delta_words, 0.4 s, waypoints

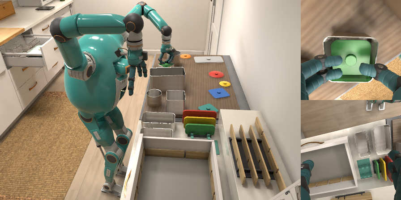R -65 492 877, 0 100 0, 28 0 96, 126, tips 0 -75 146, 12 74 147, -12 74 147. L 94 773 1646, 0 100 -1, -78 0 -62, 25, tips 0 22 129, 12 -21 131, -12 -21 131. Base. Camera 1731, -1 55 83, 100 3 0

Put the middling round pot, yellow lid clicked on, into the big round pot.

R right 0 tipaway 0 L up 7 ccw 1 open 1t500500500i500499500m500500500 B500500500
